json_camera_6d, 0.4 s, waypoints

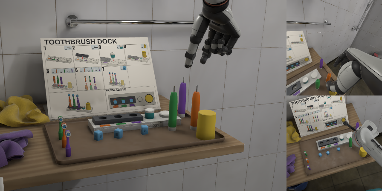R 161 -107 1009, -30 84 46, 62 -19 76, 41, tips 22 23 176, 21 110 178, 9 61 105, -14 57 94, -30 56 85. Camera 1190, 3 -97 -26
{"arm": {"position": [0.161, -0.107, 1.009], "rotation": [-0.724, -0.514, 0.461, 0.621, -0.194, 0.760], "gripper": 0.041, "thumb": [0.022, 0.023, 0.176], "index": [0.021, 0.110, 0.178], "middle": [0.009, 0.061, 0.105], "ring": [-0.014, 0.057, 0.094], "little": [-0.030, 0.056, 0.085]}}

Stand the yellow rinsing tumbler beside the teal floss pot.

{"arm": {"position": [0.192, -0.077, 0.992], "rotation": [-0.526, -0.544, 0.654, 0.822, -0.129, 0.554], "gripper": 0.041, "thumb": [0.022, 0.023, 0.176], "index": [0.021, 0.110, 0.178], "middle": [0.009, 0.062, 0.105], "ring": [-0.014, 0.057, 0.094], "little": [-0.031, 0.056, 0.084]}}
